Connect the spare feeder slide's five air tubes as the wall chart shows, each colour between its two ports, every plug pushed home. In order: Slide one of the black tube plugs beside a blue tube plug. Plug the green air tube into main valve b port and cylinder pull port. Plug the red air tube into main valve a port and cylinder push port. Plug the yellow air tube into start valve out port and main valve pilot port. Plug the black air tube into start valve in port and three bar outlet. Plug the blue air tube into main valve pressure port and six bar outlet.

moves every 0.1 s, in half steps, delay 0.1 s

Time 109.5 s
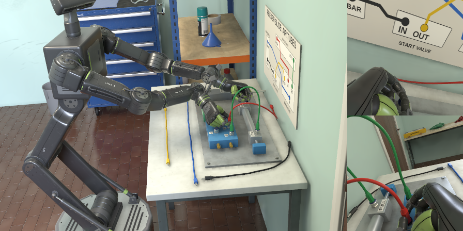C527 R544728664578559479481491402000t521536605i518558608m507545563r490543556l478542551e449691658 L567728713529558424405505468000t520458605i519450607m507455562r490457556l478458551e462697779

Lr499499500
R495496498
Lt502480485i505519484
Rt500520487i505479484 Lt502481485i505518484
hold
Lt502482484i505517484
Lt501485487i504514487m500499498r500499498l499499499
Lt500490491i503510491l499499498
Lt500495494i502505494m500499497r500499498
Lt499500497i501501498r500499498l500499498
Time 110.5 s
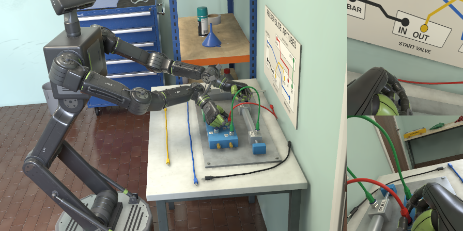C527 R544728664579558479481491402000t521536605i518558608m507545563r490543556l478542551e449691657 L567728713529558424405505468000t520458604i519449606m507454560r490456554l477457549e462697779

Rt500515492i504483489 Lt498505500i499497501m500499499l500499499
Rt500505498i501494497 Lt498504501m500501503r500501502l501501502
R497498497t500499500i500501500 Lm500502506r500501504l502502504
Rt500497500i500503500 Lt501492496i502507495m500502506r500502505l502502505
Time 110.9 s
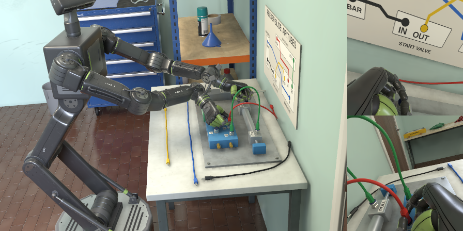C527 R543728664579558479481492402001t521536605i518558609m507545563r490543556l478542551e449691657 L567728714529558424405505468000t518462604i520446607m507455561r490457555l477457549e462697779

R497498499t500495500i500505500 Lt500501502i500499501m499501512r500503510l501503510
Rt498492502i499507499m500499505r500499502l500498504 Lt500502503
Rt496494501i499505499m500499506r500498507l500499503 Lt499502503r500501506l500501505
Rt497498500m500500506r500498506l501498506 Lt499499501i498500501m500500502
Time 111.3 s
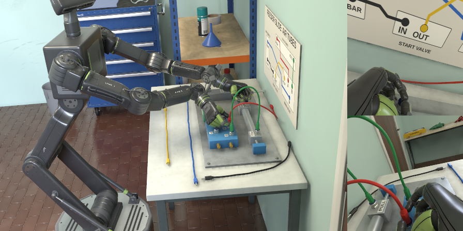C527 R543728664579558479480492402011t520528606i518565608m507544565r490542558l478541553e449691657 L567728713529558424405505468000t518462606i520446608m506457573r490460565l479461559e462697779

Rt498501500m500500506r500499503l501499504 Lt499498500i499502500
Rm500500505r500500502l500500503 Lt500500499i500500499
Rr500500502l500500502 Lt501491494i502508494m500500498r500500498l501500498
Rm500500502r500500502 Lt503483488i504515488m500500497r500500497l501500497
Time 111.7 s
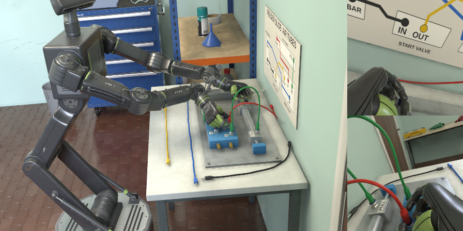C527 R543728664579558479481492402012t518528607i517566608m507544573r490540563l478540558e449691657 L567728713529558424405505468000t517461605i519446607m506457574r490460566l478461560e462697779

Ri500499500r500500502 Lt503481487i503517487m500500497r500500497
Rl500500501 Lt503486491i503513491m500500497r500500497l501500497
Lt502490494i502509494m500500497r500500497
Lt502495497i502505497m500500497r500500497l500500498
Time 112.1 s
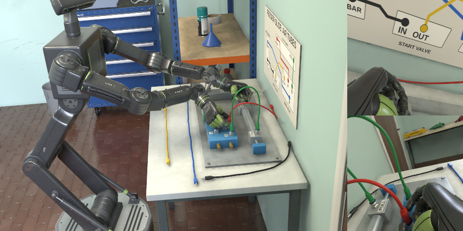C527 R543728664579558479481492402012t518528607i517565608m507544574r490540566l478539559e449691657 L567728713529558424405505468000t517458604i519448606m506457570r490460562l479461556e462697779

Lt501500499i501500499m500500497r500500497l500500498
R495498498t500497500i500503500l501500500 L496494500t500502501i499497501
R481494502e501498487 L492480501t500506502i498493502m500500501r500499500l501500500
R465486504 L489464505t500512502i498487502m500500505r500500502l500500503
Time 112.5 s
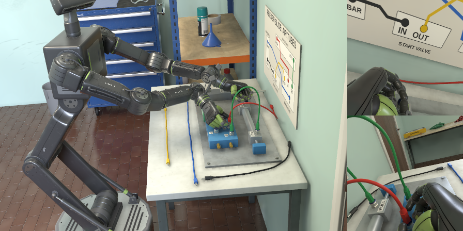C527 R543728664579558479481492402014t517527607i517567608m507544574r490540566l479539559e448691657 L567727713529558424405505468000t517460604i520446607m506457567r490460559l479461554e462697779

R459472505 L486454508t500515502i498484501m500500506r500499505l500501503
R460460502499500503500 L482448510503502501500t499512501m500500505l500501503
R468440492494494511500 L477442512509508500500i499495500r500499503l500500502
R479424481488488523500 L473436514513514499500t500502500r500500502l500500502
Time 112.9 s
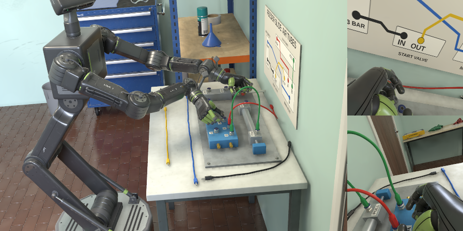C527 R534722666578560480482490402016t517525607i517568608m507544574r490540566l479539559e447692650 L564717716528559424405506469017t517475606i518430608m506457573r490459564l479462557e461696784

R490418467482486534500e517444458 L464426518522522499500i499501500
R500420461479482542500 L455416522529530501500t500499500r500500501l500500501
R504422459478480545500 L452408525530532500500i500501500l500499501
R504422459478480545500 L449408524531534502500
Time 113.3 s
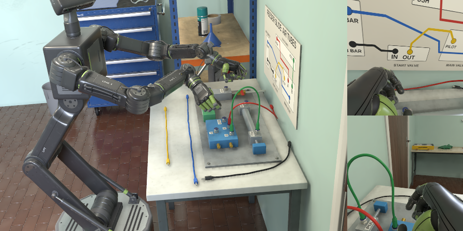C527 R533706658562576478498474403016t517525607i517568608m507544574r490540566l479539559e450682640 L556702721517571432401510487017t517476606i517430608m506457574r490459565l478462559e462687795

R502424460478480545500 L449408524531534502500e513428529
R503424462478480545500 L451406522532534499500t500499500i500501500e511428521
R504424459477480543500 L451406522532534499500e512428512
R505426461477480543500 L451408522531532502500e512436501
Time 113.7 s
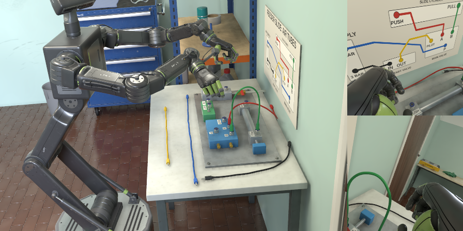C527 R533690650537588471523461411016t517525607i517568608m507544574r490540566l479539559e452668635 L545683727503586448402511513016t517475606i517431608m506457574r490459566l478461560e464673803

R503428462477480543500 L451412523531532502500e513436494
R503430462479482542500 L454416520530530500500
R503438466482484538500 L460426518526526500500
R501446473483484531500 L464436513522522501500
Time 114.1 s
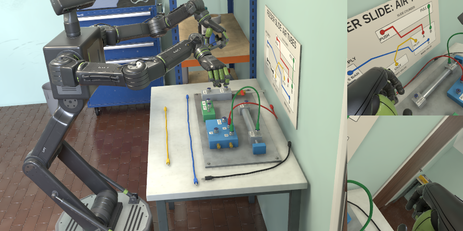C527 R533675641513591460547459422016t517525607i517568608m507544574r490540566l479539559e453654634 L535666733494595469407506537015t517475606i517431608m506457574r490459566l478461560e466659804

R499458478486486523500 L472450510518518501500
R499470483490492517500 L479462507513514501500
R500484489494496511500 L488480503
L494492501
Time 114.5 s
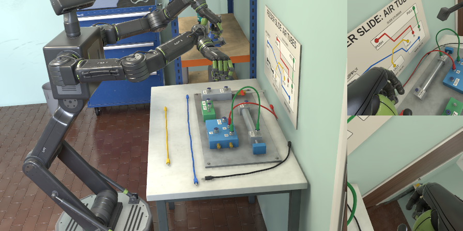C527 R533667636501588453560462429016t517525607i517568608m507544574r490540566l479539559e453647636 L529656736490598482412500548015t517475606i517431608m506457574r490459566l478461560e467651802

R497498499
R496498500
hold
B501500501
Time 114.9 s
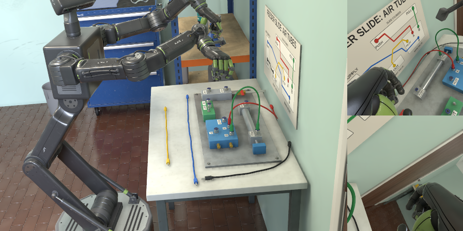C527 R533667636500588452560462430016t517525607i517568608m507544574r490540566l479539559e453647636 L529656736490598482412500548015t517475606i517431608m506457574r490459566l478461560e467651802

B506496509
B515488525
B525480542
B534475554
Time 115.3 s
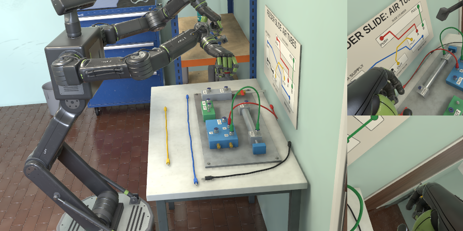C527 R540666641503588452564461433016t517525607i517568608m507544574r490540566l479539559e458647636 L531656741491598481410501543015t517475606i517431608m506457574r490459566l478461560e467651802

B540472562
B541470565
B540471564
B535475557
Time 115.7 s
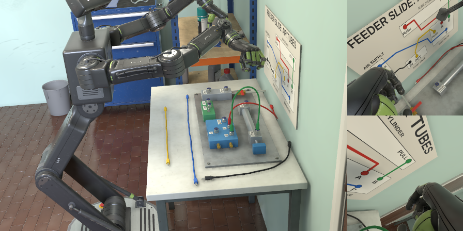C527 R569668657511588454575462446016t517525607i517568608m507544574r490540566l479539559e486647639 L541657753494598480403500526015t517475606i517431608m506457574r490459566l478461560e465651803

B527481544
B516488527
B506495511
hold
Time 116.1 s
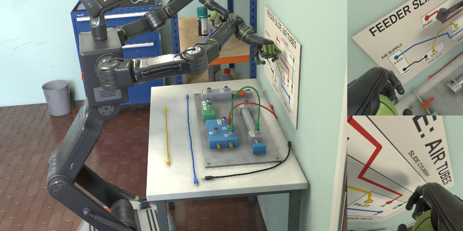C527 R583668671516588455581462455016t517525607i517568608m507544574r490540566l479539559e506647644 L545656764497598480401500515015t517475606i517431608m506457574r490459566l478461560e462651805

hold
hold
hold
hold
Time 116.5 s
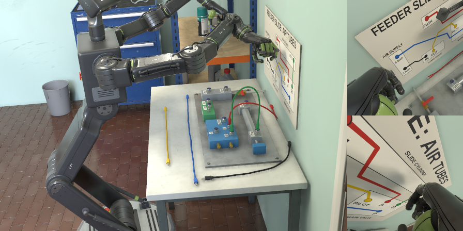C527 R581666672517588455580461455016t517525607i517568608m507544574r490540566l479539559e506647644 L543656764497598479401500515015t517475606i517431608m506457574r490459566l478461560e462650805

hold
hold
hold
hold
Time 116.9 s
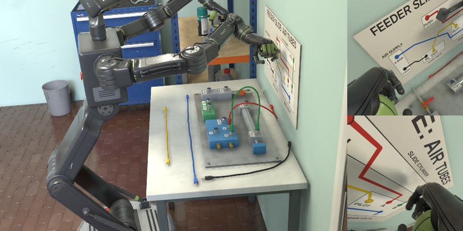C527 R582667671517588455581462455016t517525607i517568608m507544574r490540566l479539559e506647644 L544656764497598480401500515015t517475606i517431608m506457574r490459566l478461560e463651804

R497520497 L498520496
R498544496 L500544496
R499572494 L498572496
R497590493 L498590495
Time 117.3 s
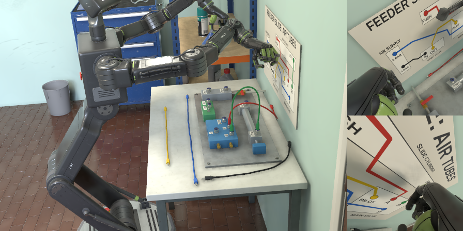C527 R582674671517588455581462455016t517525607i517568608m507544574r490540566l479539559e507650643 L544663764497598480401500515015t517475606i517431608m506457574r490459566l478461560e462653805

R495602493499502498500 L498602495500502500500
R495606493e497554499 L498604495
R497598493e495548498 L496596495
R497580493e497538503 L498582495
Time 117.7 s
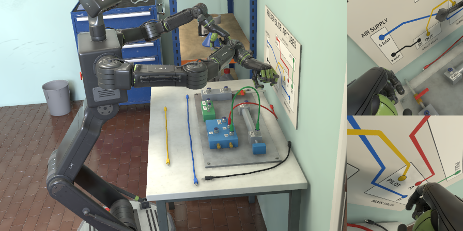C527 R581696670517587455580461455016t517525607i517568608m507544574r490540566l479539559e507662641 L544685763496598480401500516015t517475606i517431608m506457574r490459566l478461560e458665808

R496562495 L498564495
R496544495 L497544497
R497524497 L497522499
hold
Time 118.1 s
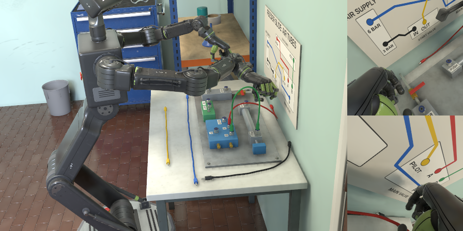C527 R581709669517588455580461455016t517525607i517568608m507544574r490540566l479539559e506669641 L544698762497598480401500516015t517475606i517431608m506457574r490459566l478461560e455672809

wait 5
L499496498
hold
hold
hold
R501510493
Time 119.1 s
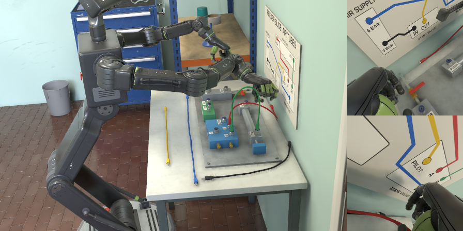C527 R581709670517588455580461455016t517525607i517568608m507544574r490540566l479539559e506669641 L544698763497598480401500516015t517475606i517431608m506457574r490459566l478461560e455673809

R503520486
R504524483502502499500
R505522482
R504524485
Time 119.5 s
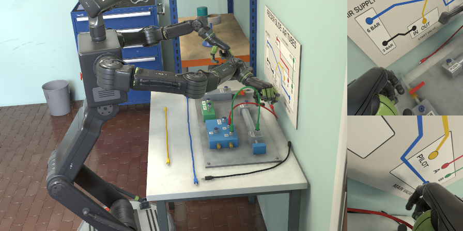C527 R582714667517588455580461454016t517525607i517568608m507544574r490540566l479539559e505671640 L544698763497598480401500516015t517475606i517431608m506457574r490459566l478461560e455673809

R504524485
R504524485
R504520485
R500512491
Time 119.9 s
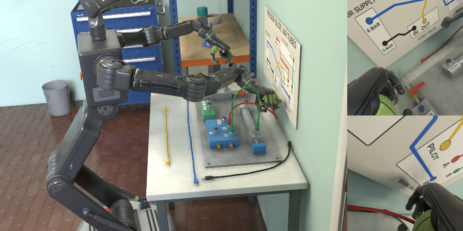C527 R584720664517588455580461454016t517525607i517568608m507544574r490540566l479539559e505674640 L544698763497598480401500516015t517475606i517431608m506457574r490459566l478461560e455673809

hold
R497498499
hold
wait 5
R495500498495502502500t500505500i500495500
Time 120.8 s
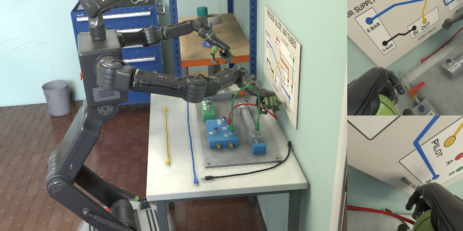C527 R584721664517588455580461454016t517525607i517568608m507544574r490540566l479539559e504675639 L544698763497598480401500516015t517475606i517431608m506457574r490459566l478461560e455673809

R494502496488504507500
R494502496488506507500i500495500
R494502496489504505500t500502500i501495500
R495500498495502502500i501495500
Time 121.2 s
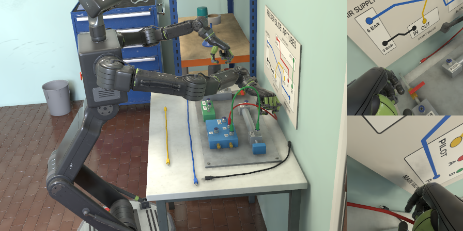C527 R583721663512585449580461454008t518530607i518563608m507544574r490540566l479539559e504675643 L544698763497598480401500516015t517475606i517431608m506457574r490459566l478461560e455673809

Rt500502500i501495500
Rt500503500i500495500
Rt500504500i500495500
Rt500504500i500495500
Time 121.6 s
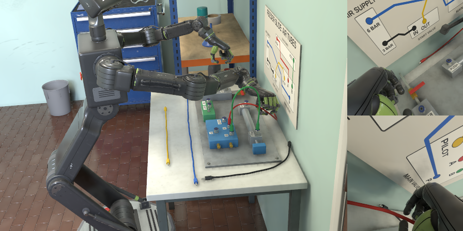C527 R583721663511584447580461454002t517533607i519556608m507544574r490540566l479539559e504675645 L544698762497598480401500516015t517475606i517431608m506457574r490459566l478461560e455673809

Rt500504500i501495500
Ri501495499
Rt500504499i501494498
Rt500502498i500497498
Rt500507495i501492495m500500498r500500498l500500499
Rt501512493i502489492m500500497r500500497l500500497
Rt501513493i503488492m500500497r500500497
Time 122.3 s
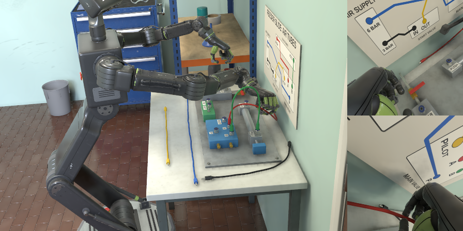C527 R583721663511584447580461454000t518535607i519552608m507544573r490541565l479539559e504675645 L544698763497598480401500516015t517475606i517431608m506457574r490459566l478461560e455673809

Rm500500497r500500497l501500497
Rm500500497r500500497
R496490502503498497500m500500497l501501498
R493478505508494494500m500500497r500500497l500500498
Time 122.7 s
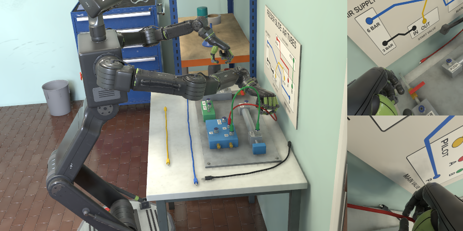C527 R583721663511584447580461454000t518536607i519552608m507544569r490540561l479540555e504675645 L544698763497598480401500516015t517475606i517431608m506457574r490459566l478461560e455673809

R491464510515492489500m500500497l500500498
R489452516520488485500m500500497r500501497l500500498
R487446521525486482500m500500497l500501498e503480451
R487444521527486482500r500501498
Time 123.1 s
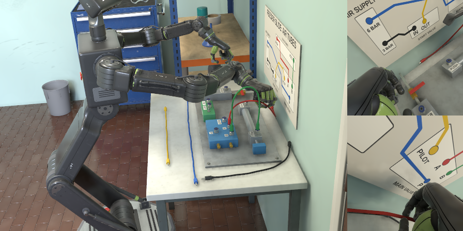C527 R582714667522588459580459456000t518536607i519552608m507544565r490541558l479540553e505673637 L544698763497598480401500516015t517475606i517431608m506457574r490459566l478461560e455673809

R485446522527486482500m500501498r500501499l500501499
R484450522529486485500l500501499
R483456521531486486500r499501499
R480460520531488486500r499501499
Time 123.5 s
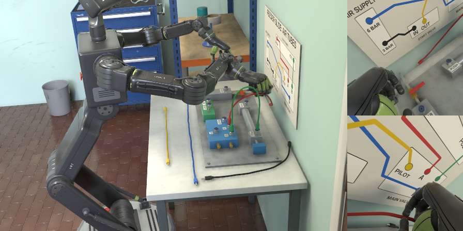C527 R579703673537591482580459456000t518536607i519552608m507545563r490542557l478541551e504670626 L544698763497598480401500516015t517475606i517431608m506457574r490459566l478461560e455673809

R478462519532488488500
R478462519533488490500e489496461
R479464516533488490500e488498464
R478466514531486491500
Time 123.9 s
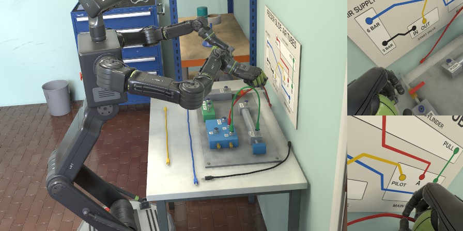C527 R575695678545589507580463453000t518536607i519552608m507545563r489543556l478542551e501670617 L544698762497598480401500516015t517475606i517431608m506457574r490459566l478461560e455673809

R475468513532486493500
R473472512533486495500
R471474508533486495500
R470476507533486495500
